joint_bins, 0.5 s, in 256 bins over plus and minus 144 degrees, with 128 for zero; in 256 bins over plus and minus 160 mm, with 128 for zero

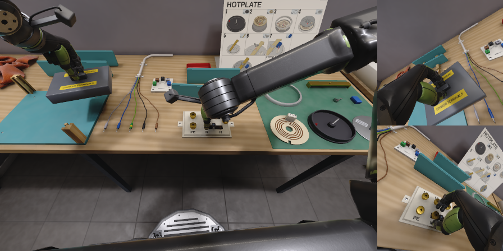R joints 116 28 -117 129 -114 81 -60, 412 -96 901, -1 0 -100, 96 -28 -1, 29, tips 15 25 124, 24 68 125, 6 69 125, -10 40 67, -21 39 60. L joints 93 58 -71 104 67 -89 52, 529 298 1025, -1 0 -100, -98 -17 1, 9, tips 16 -35 124, 24 -59 125, 7 -59 125, -10 -43 56, -22 -41 51. Torso joints 339. Base. Head -5 53. Camera 97 -5 1300, 60 -5 -80, -8 -100 0

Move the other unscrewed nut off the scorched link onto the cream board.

126 127 127 127 126 128 130 77 128 128 128 128 128 128 128 128 128 128 128 128 128 128 128 128 128 128 128 128 128 128 0 128 128 128 128 128 128 128 128 128 128 128 128 128 128 128 128 128 128 128 128 128
